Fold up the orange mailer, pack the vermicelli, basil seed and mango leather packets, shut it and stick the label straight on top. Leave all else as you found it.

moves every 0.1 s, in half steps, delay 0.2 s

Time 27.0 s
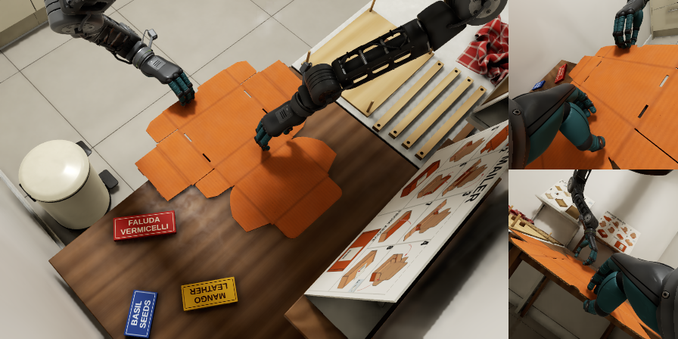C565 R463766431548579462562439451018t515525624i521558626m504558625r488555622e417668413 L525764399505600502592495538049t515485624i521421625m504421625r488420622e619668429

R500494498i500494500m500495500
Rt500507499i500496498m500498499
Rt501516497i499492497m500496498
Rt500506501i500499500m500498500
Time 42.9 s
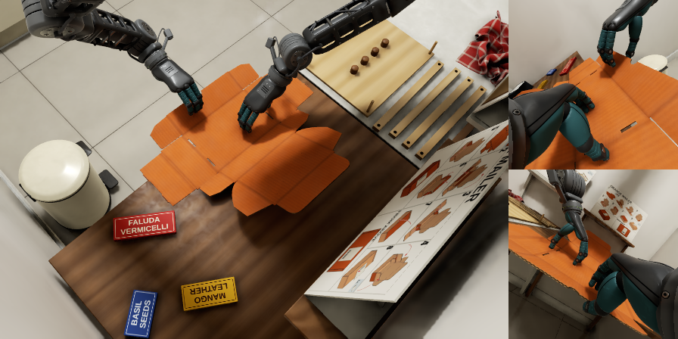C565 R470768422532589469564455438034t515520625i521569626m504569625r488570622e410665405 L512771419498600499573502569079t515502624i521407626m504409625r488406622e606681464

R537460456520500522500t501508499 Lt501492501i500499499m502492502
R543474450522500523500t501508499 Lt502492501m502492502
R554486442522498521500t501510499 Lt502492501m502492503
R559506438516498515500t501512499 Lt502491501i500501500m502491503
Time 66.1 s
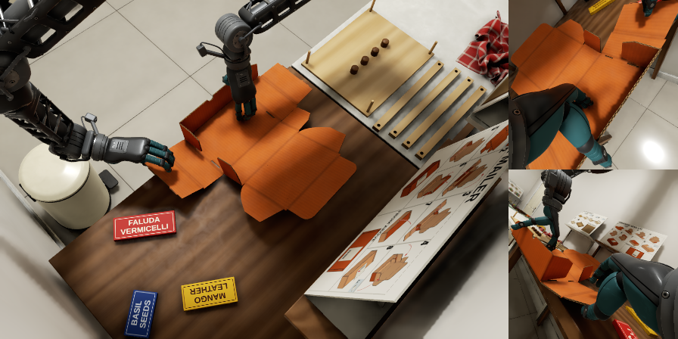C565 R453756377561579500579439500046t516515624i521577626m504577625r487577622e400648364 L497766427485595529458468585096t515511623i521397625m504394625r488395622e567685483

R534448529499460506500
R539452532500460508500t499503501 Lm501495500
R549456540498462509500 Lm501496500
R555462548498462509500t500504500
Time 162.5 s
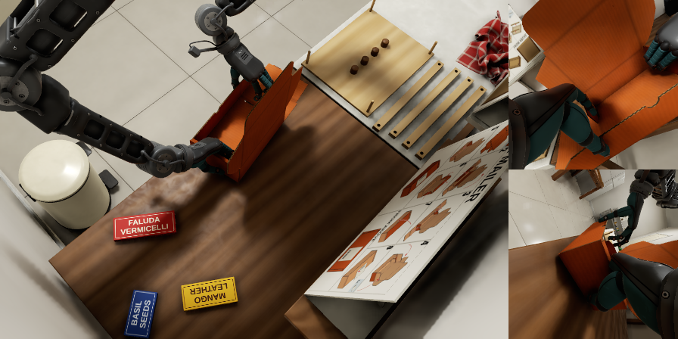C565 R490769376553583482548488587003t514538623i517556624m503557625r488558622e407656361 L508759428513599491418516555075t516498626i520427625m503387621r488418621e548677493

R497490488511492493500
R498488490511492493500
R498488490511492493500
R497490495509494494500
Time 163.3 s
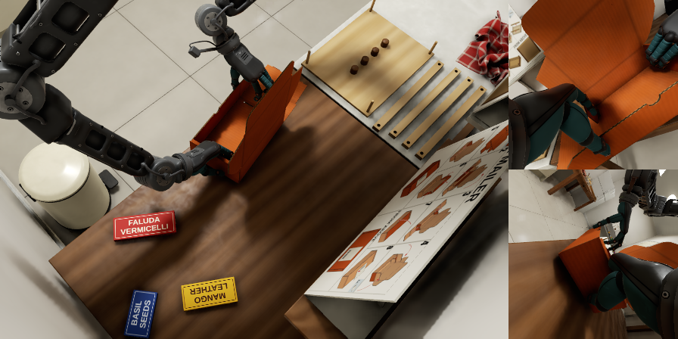C565 R490768375556582492543480588004t514538623i520556624m503556625r488558622e408656358 L508759428513599491418516555075t518498627i520427625m503387621r488418621e548677493

R496506501497502495500t501523490i498492497m501493496r500496498
R497514503490504494500t500517493i499495498m501495497r500497499
R499518504485506496500t500514495i500496498
R501522506483508496500t499511496i500496498m501495497r500497499
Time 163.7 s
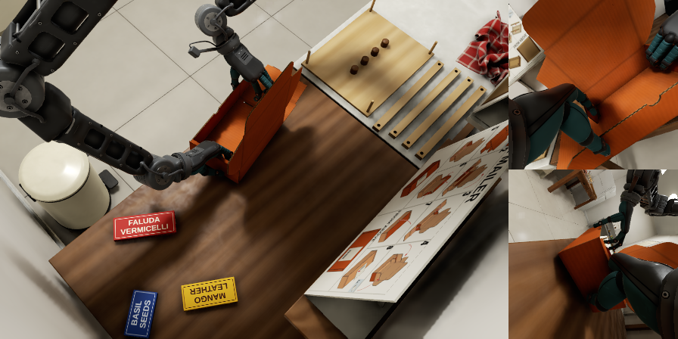C565 R489769375557581488544482588004t514538623i521557624m503557625r488559622e408657361 L508759428513599491418516555075t517498627i520427625m503387621r488418621e548677493

R501522506483510496500t499509497i500497499
R502524508483508496500t502508498i499496499m500496498
R502526508485506496500t502506498i499496499
hold
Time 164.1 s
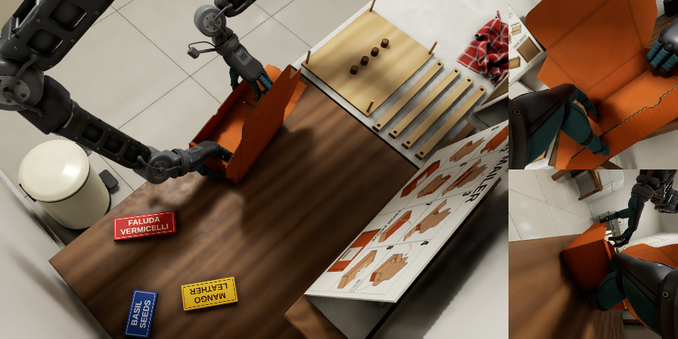C565 R489771375556580479548489587005t514538623i521558624m504558625r487559622e406657365 L507759427513599491418516555075t516498626i520427625m504387621r488418621e548677493

Rt503508498i500499500m500498500
R500522500t503507498
R500524500
hold
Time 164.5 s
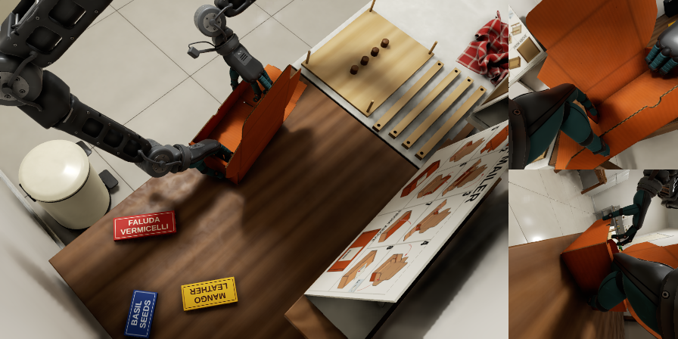C565 R489771375554580475551492586006t513536623i521556624m504557625r487557622e406657366 L507759428514599491418516555075t517498626i520427625m504387621r488418621e548677493

Rt503507498
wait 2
Rt501503499m500499500r500499500
R501522498493498487500t500501500i500501500m500500501r500500501
R501522498492498485500t500498500i500502500m500502500r500502500
R501520496492498485500t500497500i500504500m500504500r500504500
R502520493492498483500
R502520493492498483500i500501500
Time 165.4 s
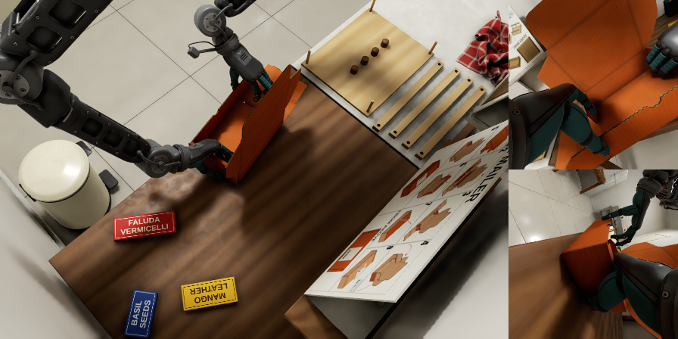C565 R489771376556579475551491586011t513533624i521558624m504558625r487559622e406658367 L508759428514599491418516555075t517498626i520427625m504387621r488418621e548677493

R501520494490498484500
hold
hold
R499526494
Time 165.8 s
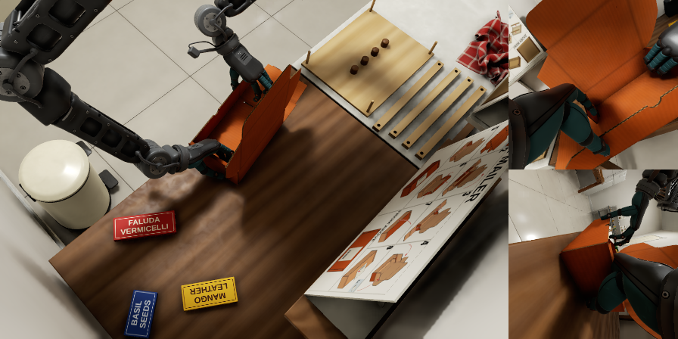C565 R490771376559577475551489586013t513532624i521559624m504561626r487561622e406658369 L508759428513599491418516555075t517498626i520427625m504387621r488418621e548677493

hold
R498528492
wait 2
R500526492487498489500 L506522509t498493501i500499500
R498526490484496492500 L506520509t498496500i500498500
R498526490482496492500t501500500i500501500m500502499r500503500 L504518509t498497500i500497500m500524504
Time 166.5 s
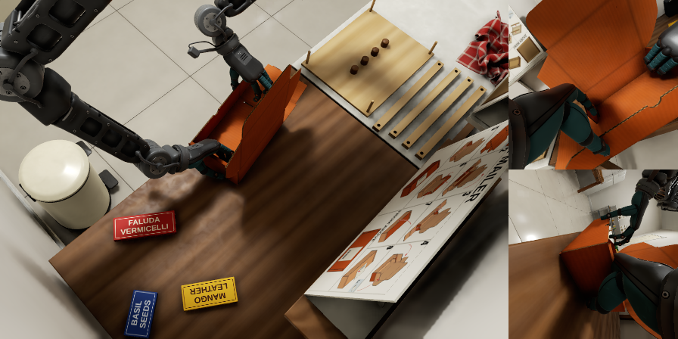C565 R490771376558578475551489585013t513532624i521559624m504561626r487561622e406658368 L508759428514599491418516555075t517498626i520427625m504387621r488418621e548677493

R497526488482496492500i500503501m500503500 Lt498498500
R497526488482496492500t502499501 L502518508t499498500i500498500m500523504
R497526488480496495500i500503501 Lt499499500
R497526486480496495500
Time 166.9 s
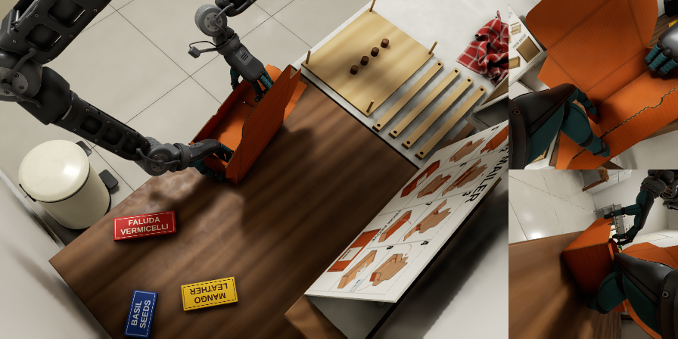C565 R489771375556578471551495586015t513532624i521561625m504563625r487564622e405657368 L508759428513599491418516555078t516499626i520425625m504388621r488418621e549677493

R497526486482496492500 Li500499500m500522504
Lt499499500
R497526486487496491500
hold
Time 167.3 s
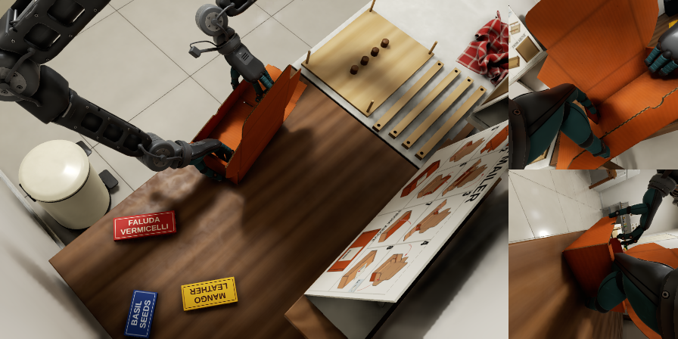C565 R489771375553578467551502586018t514531625i520563625m504564625r487564622e405656368 L508759428513599492418515555079t516500626i520423625m504389621r488418621e549677493

Ri501500501
Lm500521504
Ri502500501
Ri502501500
hold
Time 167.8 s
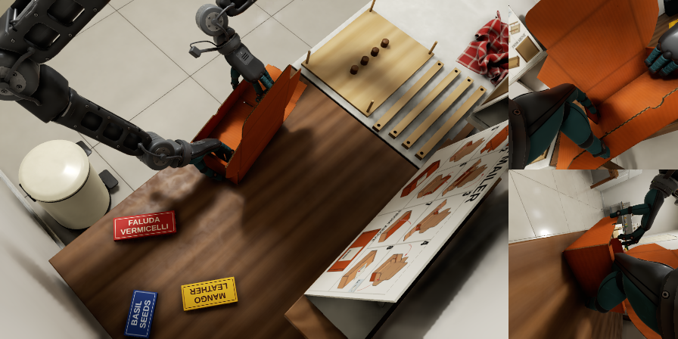C565 R489771375554577467550502586017t515531625i521562625m504564625r487564622e405656368 L508759428513599492418515555079t516501626i520423625m504389621r488418621e549677493

R497524486t500497500i502505500m500503500r500503500
R497520488494498491500
R496514491498498492500i501505501
R497510495502498491500i501505501
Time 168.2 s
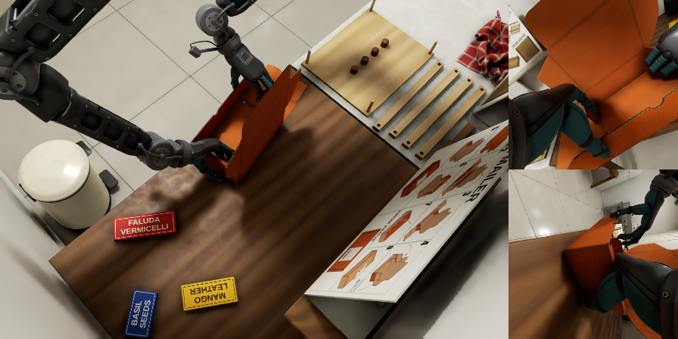C565 R489771375554577467551502586021t514529625i521564625m504566625r487566622e404656368 L508759428513599492418515555079t516501626i520423625m504389621r488418621e549677493

R499504496502496491500i501505501
R500498498504498493500 L500520508
R500494498506498492500i500502501
Ri499498500
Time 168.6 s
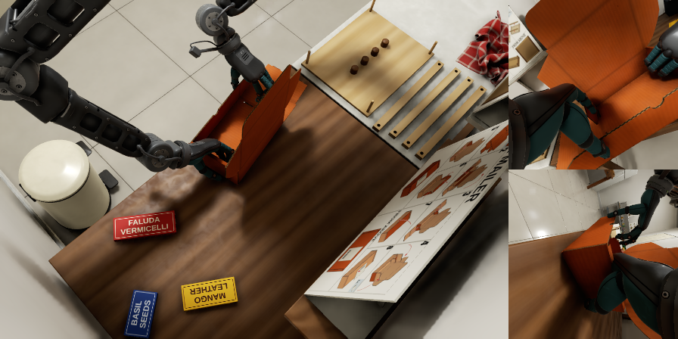C565 R489770375554578469551498586025t514528625i523569626m504567626r487567622e404656367 L508759428513599492418515555079t516501626i520423625m504389621r488418621e549677494

hold
Ri499497499
Ri499497499
hold
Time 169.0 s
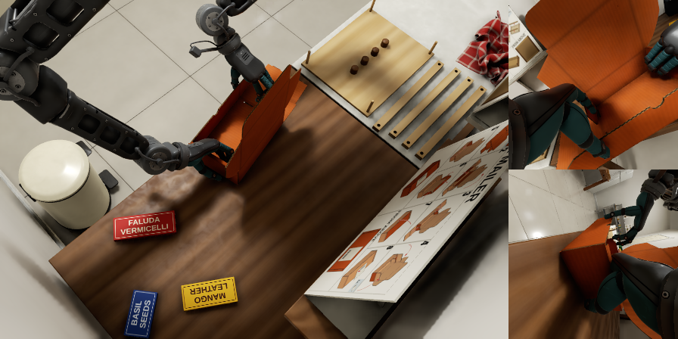C565 R489770375557577471551495586025t514528625i522568626m504567626r487567622e404656368 L508759428512599492418515555079t516501626i520423625m504389621r488418621e549677494

hold
Ri499497500 L500518508
L500516508
L500514508
Ri500498499 L498514509
hold
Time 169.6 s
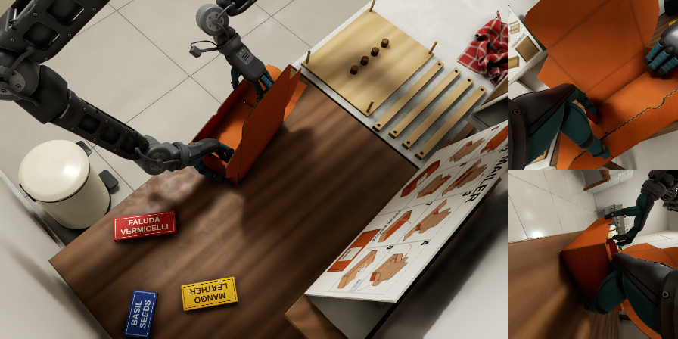C565 R489770375557577471551495586024t514528625i520566626m504567626r487567622e404656368 L508759428512599492418515555079t516501626i520423625m504390622r488418621e549677494

Ri501498499
L499516506
L502506500t500501499i501483501m500501501r500488500
Ri500499500
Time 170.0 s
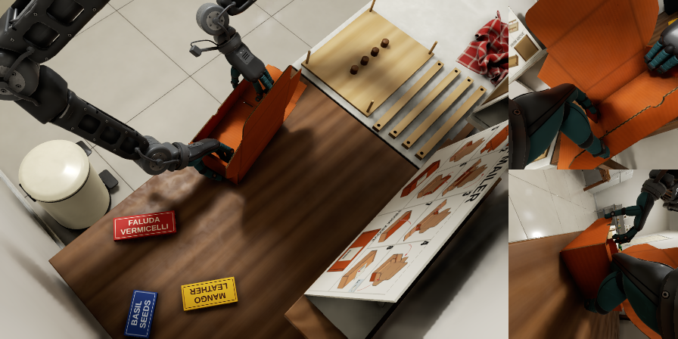C565 R489770375557577471551495586024t514527625i521566625m504567626r487567622e404656368 L508760429510599494418512556069t515500626i520423625m504408625r488418621e550677494

R500500502 Lr500490500
Rt500501499
hold
R500500500 L500500500
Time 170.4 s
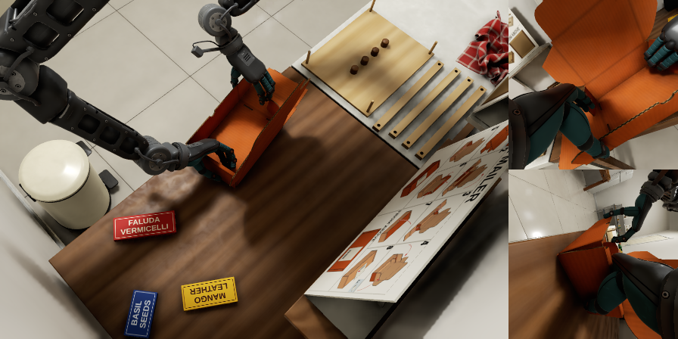C565 R489769375557577471551495586025t515526625i521566625m504567626r487567622e404656368 L508760429508599494417510555079t516501625i521407626m504406625r488406622e550677494

Rt501502500 L500498500500500498500
R500500500 L500494498497500497500
hold
Rt500503500
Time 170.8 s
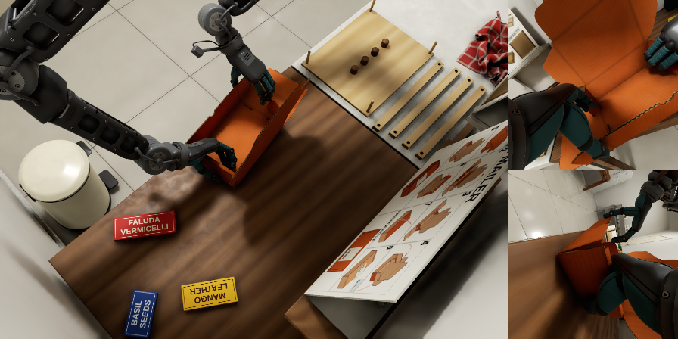C565 R489769375557577471551495586025t515526624i521566625m504567626r487567622e404656368 L508760429509599494418511555079t515501625i521406626m504406625r488405622e550677494

hold
R500500500t500503499 L500500500
hold
R500500500500500502500 L502498500
L502500500
L502500500500498498500
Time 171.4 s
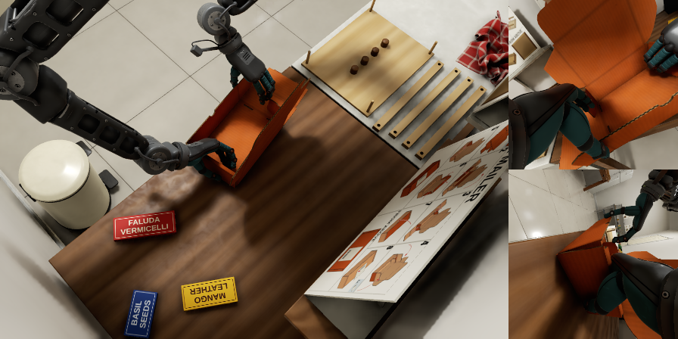C565 R489769375557577471551495586025t516527624i521566625m504567626r487567622e404656368 L508759429510599493418512555079t515501625i521406626m504406625r488405622e550677495

Rt499503500 L500502500
L500500500500500500500
hold
hold
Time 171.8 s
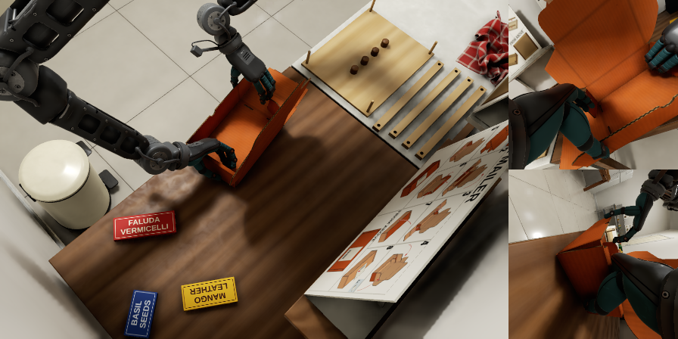C565 R489769375556578471551495586024t515527624i521566625m504567626r487567622e404656367 L508759428510599493417513555079t515501625i521406626m504406625r488405622e550677494

R500506500498500499500
R500514500497500497500
R500518500497500495500t500502499
R502516500495500495500
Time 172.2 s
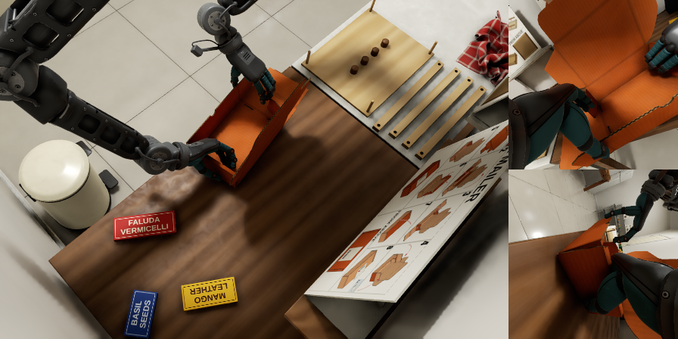C565 R489770375557577471551495586024t514528625i521566625m504567626r487567622e405657369 L508759428510599493417512555079t515501625i521406626m504406625r488405622e550676495

R500516498
R500516498
R499516496
R499518496497500495500
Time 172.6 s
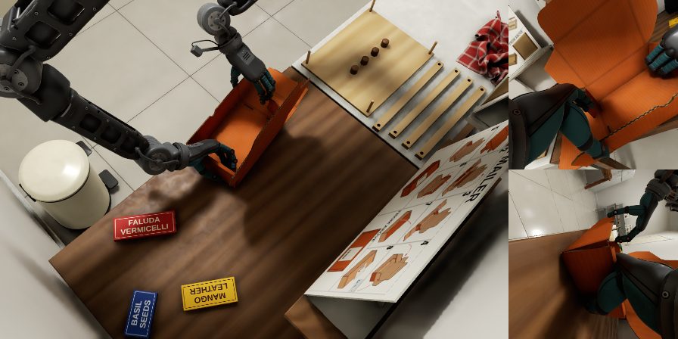C565 R490771375557576470551496586024t514527624i521565625m504567626r487567622e405658370 L508759428510599493417512555079t515501625i521406626m504406625r488405622e550676494

Rt502503500i500500501
hold
hold
Ri501501500
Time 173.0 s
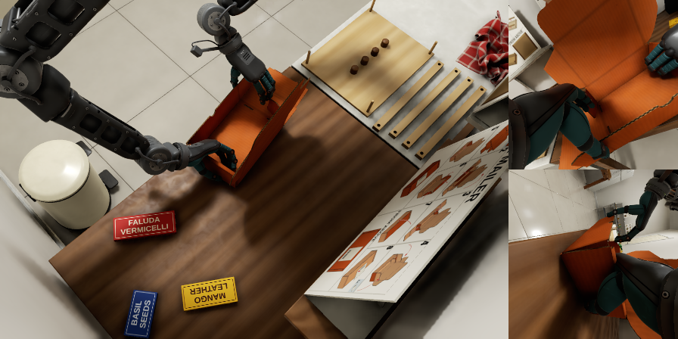C565 R489771375557576470551495586024t514527624i520565625m504567626r487567622e405658370 L508759428510599493417512555079t515501625i521406626m504406625r488405622e550676494

Ri501502500
L500500502
Rt502504499i501502500 L500498502
L499488502
Ri502502501 L499476502
L497470503
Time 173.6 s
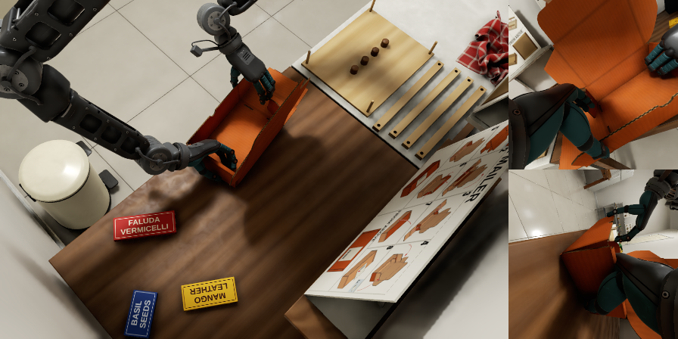C565 R490771375557576470552496586024t515527624i520566625m504567626r487567622e405658370 L508758429510599493417512555079t515501625i521406626m504406625r488405622e550676495

L499472502t500506500i500494500m500494500r500494500
L500484498t500515496i500482495m500482497r500484497
L504496493t500522492i500473487m500475491r500474490
Ri502503501 L505502488t500522489m500481491r500480491
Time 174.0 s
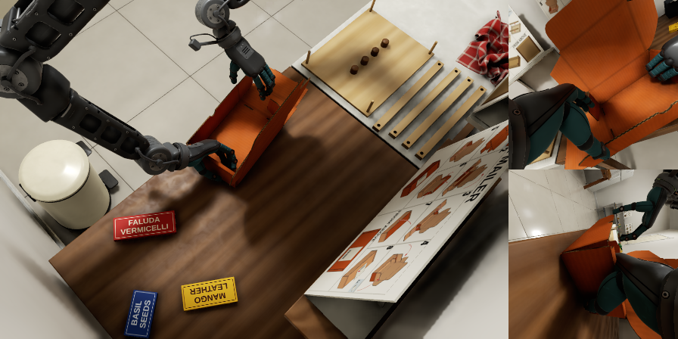C565 R490771375557576470551495586024t515527624i521565625m504567626r487567622e405658370 L507753429510599493417512555093t515507624i521399625m504399625r487399621e550675497

L507504488500502500500t497515491m500487492
L507506486r500494496
L507508486t500503498
L507506486500502500500
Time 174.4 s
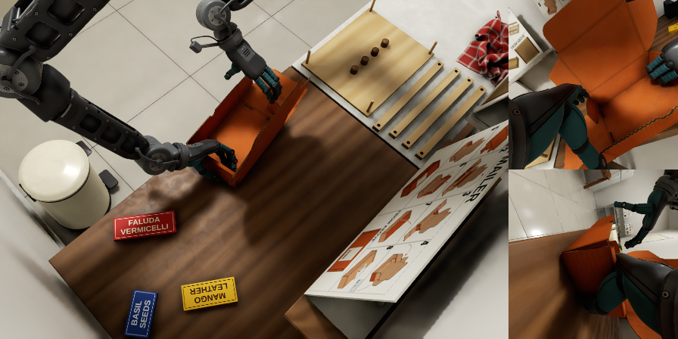C565 R490771375558576470551495586024t516527624i521565625m504567626r487567622e405658370 L509754426510599493418512556096t513529613i521378613m504378615r487378612e550676496

L507506488
Rt500504500
Ri501504501 L501504498
hold
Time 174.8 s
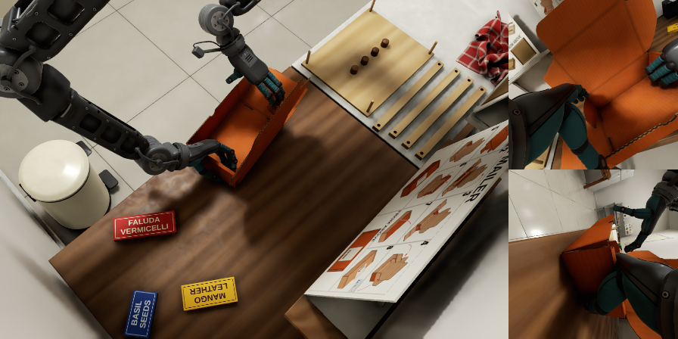C565 R490771375558576470552495586024t516527624i521566625m504567626r487567622e405658370 L510755423510599493418512556096t515530613i521378613m504377614r487376610e551677494

Rt500504499 L500502502
L500502502
hold
L500502502
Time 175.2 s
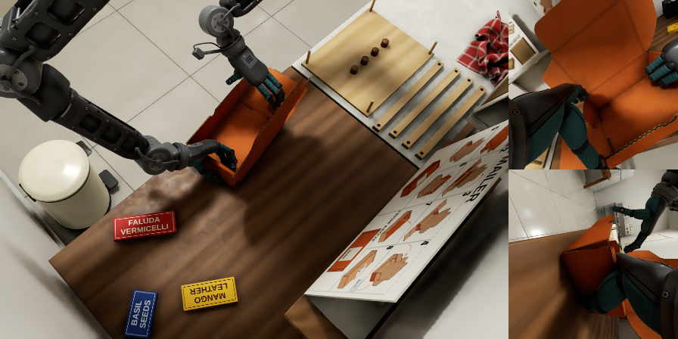C565 R490771375557576470552495585024t515527625i521566625m504567626r487567622e405658370 L510756423510599493418512556096t515530613i521378613m504377614r487376610e551677494

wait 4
Ri502504502
L502500501
Rt500503499
Ri502505501 L503500503
hold
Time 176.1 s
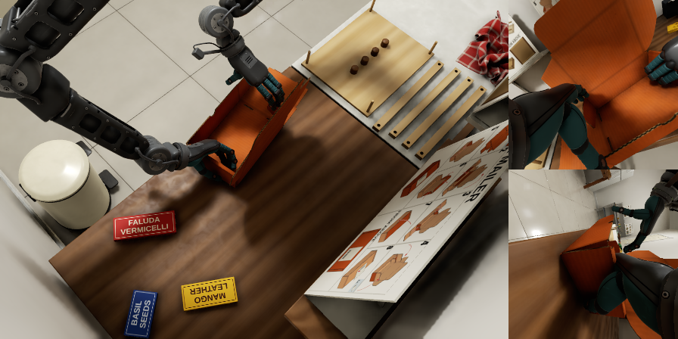C565 R489771375558576470551495586024t515527625i521565626m504567626r487567622e405658370 L510756423510599493418512556096t515530613i521378613m504377614r487376610e551677494

hold
Rt500504499i502506501
L503508503
L504518507
L504524507
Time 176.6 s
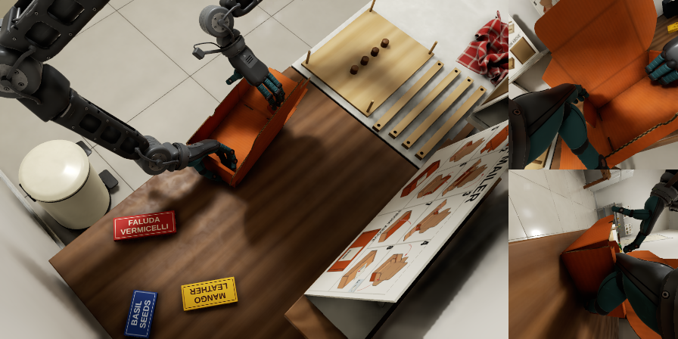C565 R490771375557576470552495586024t515527624i521566625m504567626r487567622e405658370 L510756424510599493418512556096t515530613i521378613m504377614r487376610e551677494

L501526504
L500526502
Ri501506501 L502526501
R500518498 L504518501
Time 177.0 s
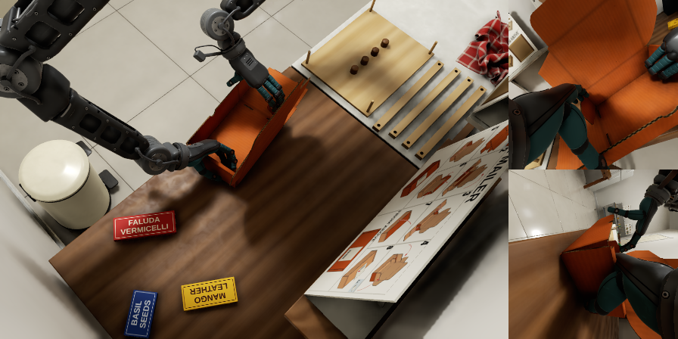C565 R490771375557576470552495585024t515527624i521566625m504567626r487567622e405658370 L510760424511599492418513556096t515530613i521378613m503374612r487376610e550678492

L506510501m503508505
Lm503510506
L504510501i500499500m502506503
Ri502506502 L502512501t500496502i500501501m501504502r500504503
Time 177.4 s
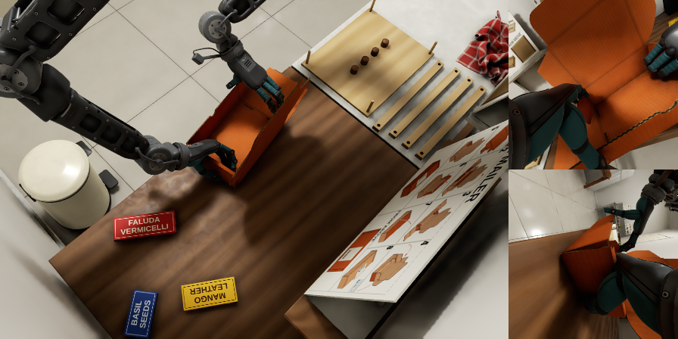C565 R489771375557576469552495585024t515527624i521566625m504567626r487567622e405658370 L510762424513599491418515556096t515530613i521378613m503370610r487376610e550678492

Lt500494503i499502501m501505502
L504512501
L504512501
hold
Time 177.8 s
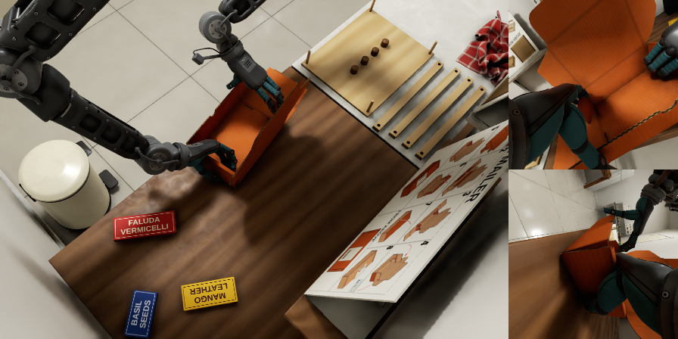C565 R489771375557576470552495585024t515527624i521566625m504567626r487567622e405658370 L510762424512599492418515556096t515528614i521379614m503369608r487378612e549678492

L504512501
Rt500503500i502507502
Ri502507501
L506512501
L506514501
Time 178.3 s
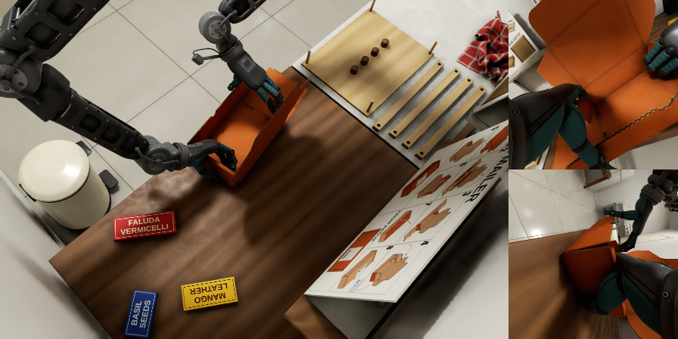C565 R489771375557576470552495585024t515527625i521566625m504567626r487567622e405658370 L510762424513599491419515556096t515525616i521379614m503368607r487379613e549678491

hold
Lm501506504
Ri503507502
Rt501503499
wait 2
R500516498t500503499 L502512501
R500514498 L501512504
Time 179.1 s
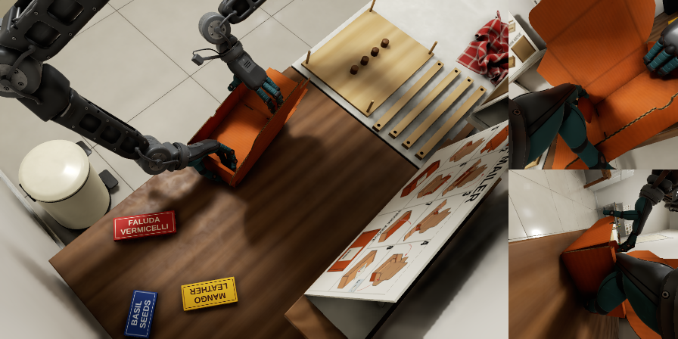C565 R490771375558576469552495585024t515527624i521566625m504567626r487567622e405658370 L510763424513599491419516556096t515525616i521379614m503368607r487379613e549678491

R500510498i502508501 L499512504
L498512507
R500510498 L496512507t500499500i500501500
L496512507t500498501i500501501
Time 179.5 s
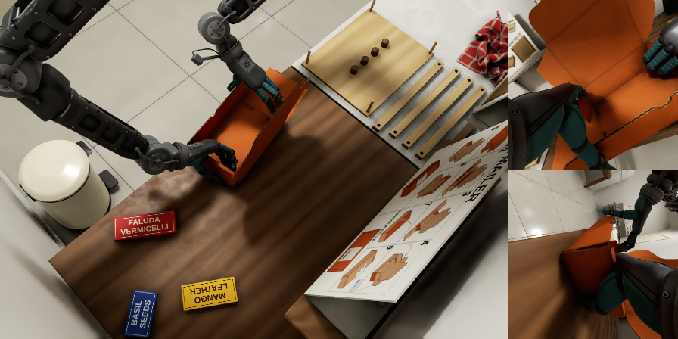C565 R490771375558576469552496586025t515528624i522568625m504567626r487567622e405658370 L509763425513599491419516556096t515525616i521379614m504366606r487379613e549678491

Ri501505501 L496512507t500497502i500502501m500510506
Rt499502500i500504501 L496512507t500501500i500499500m500510506
Ri500503501 Lt500501500
Lt500500499i500499500
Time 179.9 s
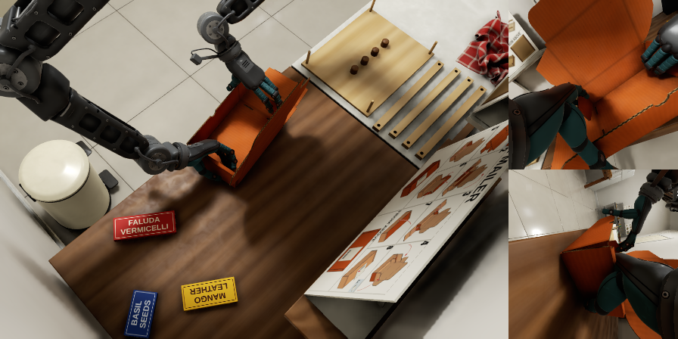C565 R490771375558576469552496586025t515528624i522569626m504567626r487567622e405658370 L508763425513599491419515556096t515523617i521381615m504363604r487379613e548678491

Ri500501501 Lt500498500i500501500
Lt500497502i500502501m500512508
Ri500500501 Lt500501500i500500499m500512507
hold
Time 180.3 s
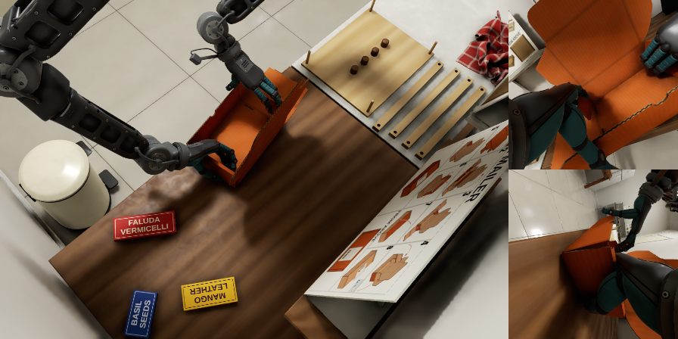C565 R489771375558576469551496586026t515527624i521569626m504567626r487567622e405658370 L508763425512599491419515556096t515523616i521381615m504362604r487379613e548678491

Ri501500500 Lt500501499i500499500
Lt500499500
Ri500499499 Lt500498501i500501501m500512508
Lt500497502i500502501m500513508
Ri500498499 Lt500496502i500502501
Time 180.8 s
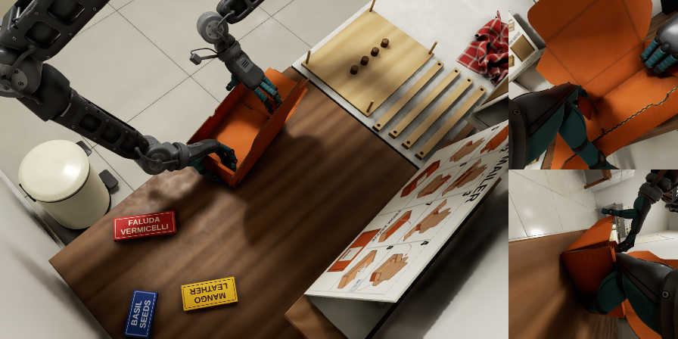C565 R490771375558576469551496586026t515527625i521569626m504567626r487567622e405658370 L508763425512599491419515556096t515523617i521380615m504362604r487379613e548678491

L499510504t500496502i500502501
Ri500497499 Lt500501499i500499499m500512507
R500500500500500500500i500496499 L500500500500500500500t500504498
hold
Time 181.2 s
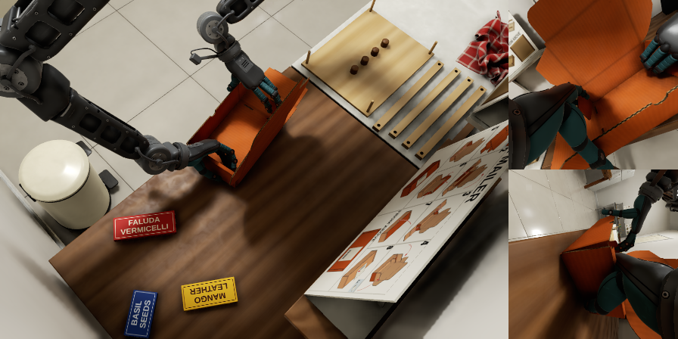C565 R490771375557576469552496586025t515527624i521568625m504567626r487567622e405658370 L508763425513599491419516556096t515521618i520381615m504363604r487379613e548678491

Lt500501499
Ri500497500 Lt500499500
Lt500497501i500501501m500508505
Lt500497502i500502501
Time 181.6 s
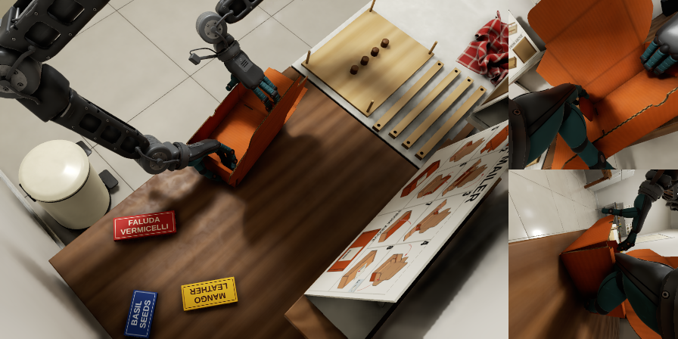C565 R489771375557576469552496586024t515527624i521566625m504567626r487567622e405658370 L508763425514599490419517556096t515523616i521380614m504367607r487379613e548678490

L500510502t500497502m500509505
L500514502
L500516502t500502499i500499500m500508505
Rt500503499 Lt500504498i500498499m500508505
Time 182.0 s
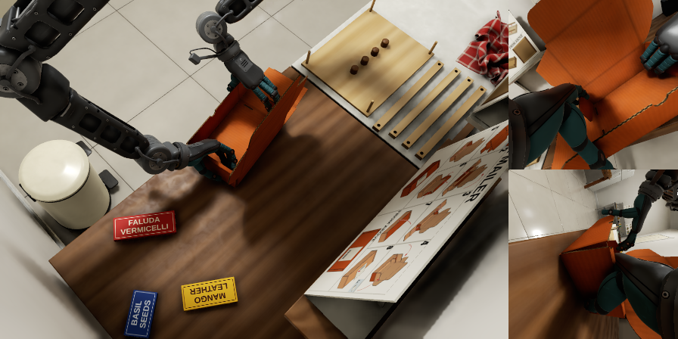C565 R489771375557576469552496586024t515527625i521566625m504567626r487567622e405658370 L508763425514598490419517556096t515520618i520382615m504366607r487379613e547678490

Lt500503499m500509506
Rt501503499 Lt501500500i501500500m500510506r500501501
Ri500499500 Lt500498501i500501501
Lt500497501i500502501
Lt500496501i500502501m500511506
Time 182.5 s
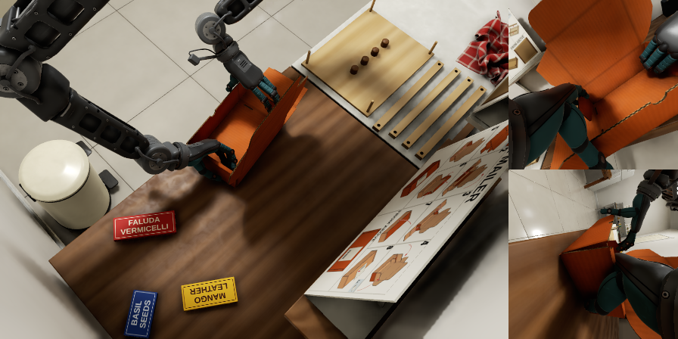C565 R489771375557576469552496586024t515527624i521566625m504567626r487567622e405658370 L508764425515598489419519556096t515523617i521381615m504366606r487380613e547678490

Lt500496502i500502501
R500500500500500500500 L500500500500500500500t500501500i500499500m500510506
Lt500503498
Ri500500499 Lt500503498
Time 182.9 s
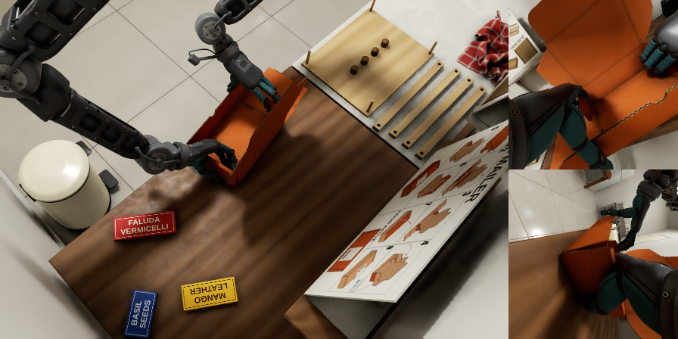C565 R490771375557576469552496585024t515527624i521566626m504567626r487567622e405658370 L508763425516598489419520556096t515519618i521383616m504368608r487380614e547678489

Lt500500499i500501500m501507504r500501501
Lt500498501i500502501m501507505r500502501
Lt500497502i500502501
Rt500502500i500498500 Lt500496502i500502501m500508505
